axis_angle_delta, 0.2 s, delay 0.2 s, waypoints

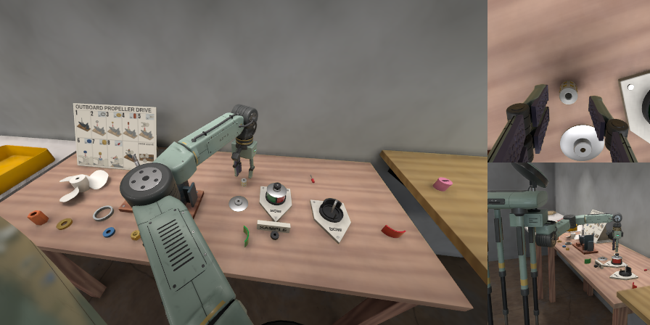R 712 327 74, 0 0 -100, 10 -100 0, 44. Base. Camera 230 44 560, 68 40 -61, 51 -86 0

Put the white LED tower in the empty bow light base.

position: -0.1 0.0 -2.5; rotation: -0.25 0.00 -0.97 0.6
base: 0.0 0.0 0.0
